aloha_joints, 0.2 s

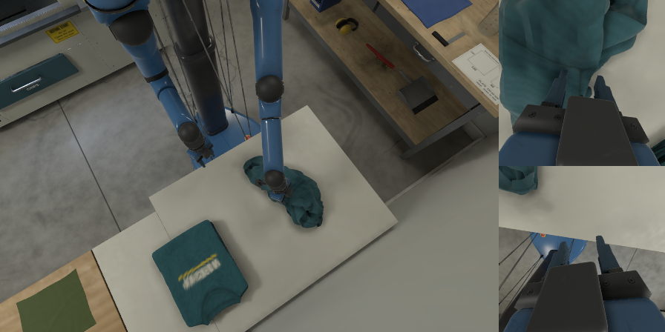R joints 2 -24 127 4 -94 -21, 323 -210 130, 16 6 -98, 33 -94 0, 50. L joints -28 43 26 -18 -61 68, 630 -4 57, 26 17 -95, 53 -85 -1, 50. Torso joints 818. Base. Camera 742 -258 1243, -25 16 -95, 53 85 0
[-0.482, 0.745, 0.448, -0.316, -1.058, 1.181, 0.53, 0.038, -0.414, 2.211, 0.064, -1.633, -0.368, 0.53, 0.818, 0.000, 0.000, 0.000]

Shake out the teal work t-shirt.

[-0.481, 0.776, 0.374, -0.323, -1.014, 1.196, 0.53, 0.038, -0.414, 2.211, 0.064, -1.634, -0.368, 0.53, 0.818, 0.000, 0.000, 0.000]
